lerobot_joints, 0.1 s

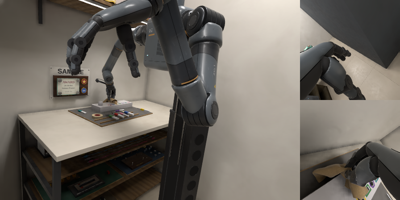R joints 22 101 -96 72 -97 35 -57, 133 -742 83, 0 0 -100, -57 -82 0, 0, tips 17 43 121, 24 57 124, 6 54 124, -13 51 121. L joints 6 19 22 144 29 -115 5, 421 358 384, 1 0 -100, -100 0 -1, 96, tips 17 13 122, 29 -106 123, 6 -107 125, -18 -107 121. Torso joints 807. Base. Camera 502 704 402, -46 -87 -20, -89 44 11
{"right_j1.pos": 21.5, "right_j2.pos": 101.1, "right_j3.pos": -96.4, "right_j4.pos": 72.2, "right_j5.pos": -96.9, "right_j6.pos": 35.1, "right_j7.pos": -56.8, "right_grip.pos": 0, "right_thumb_x.pos": 17.5, "right_thumb_y.pos": 42.8, "right_thumb_z.pos": 121.4, "right_index_x.pos": 24.4, "right_index_y.pos": 56.9, "right_index_z.pos": 124.4, "right_middle_x.pos": 5.6, "right_middle_y.pos": 53.9, "right_middle_z.pos": 123.7, "right_ring_x.pos": -12.9, "right_ring_y.pos": 51.2, "right_ring_z.pos": 121.2, "left_j1.pos": 6.2, "left_j2.pos": 18.8, "left_j3.pos": 21.5, "left_j4.pos": 143.8, "left_j5.pos": 28.6, "left_j6.pos": -115.2, "left_j7.pos": 4.8, "left_grip.pos": 100, "left_thumb_x.pos": 16.9, "left_thumb_y.pos": 12.7, "left_thumb_z.pos": 121.9, "left_index_x.pos": 29.1, "left_index_y.pos": -106.0, "left_index_z.pos": 123.5, "left_middle_x.pos": 5.6, "left_middle_y.pos": -106.9, "left_middle_z.pos": 124.6, "left_ring_x.pos": -18.0, "left_ring_y.pos": -107.0, "left_ring_z.pos": 121.0, "t1.pos": 806.7, "forward.pos": 0.0, "left.pos": 0.0, "turn_left.pos": 0.0}

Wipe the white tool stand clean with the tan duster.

{"right_j1.pos": 21.6, "right_j2.pos": 101.0, "right_j3.pos": -96.4, "right_j4.pos": 72.1, "right_j5.pos": -96.9, "right_j6.pos": 35.3, "right_j7.pos": -56.6, "right_grip.pos": 0, "right_thumb_x.pos": 18.9, "right_thumb_y.pos": 54.8, "right_thumb_z.pos": 116.1, "right_index_x.pos": 23.5, "right_index_y.pos": 47.5, "right_index_z.pos": 121.0, "right_middle_x.pos": 5.6, "right_middle_y.pos": 50.4, "right_middle_z.pos": 122.3, "right_ring_x.pos": -13.1, "right_ring_y.pos": 51.9, "right_ring_z.pos": 121.2, "left_j1.pos": 6.2, "left_j2.pos": 18.8, "left_j3.pos": 21.5, "left_j4.pos": 143.8, "left_j5.pos": 28.6, "left_j6.pos": -115.2, "left_j7.pos": 4.8, "left_grip.pos": 100, "left_thumb_x.pos": 16.8, "left_thumb_y.pos": 12.6, "left_thumb_z.pos": 122.0, "left_index_x.pos": 29.1, "left_index_y.pos": -105.9, "left_index_z.pos": 123.5, "left_middle_x.pos": 5.6, "left_middle_y.pos": -106.9, "left_middle_z.pos": 124.6, "left_ring_x.pos": -18.0, "left_ring_y.pos": -107.0, "left_ring_z.pos": 121.0, "t1.pos": 806.7, "forward.pos": 0.0, "left.pos": 0.0, "turn_left.pos": 0.0}
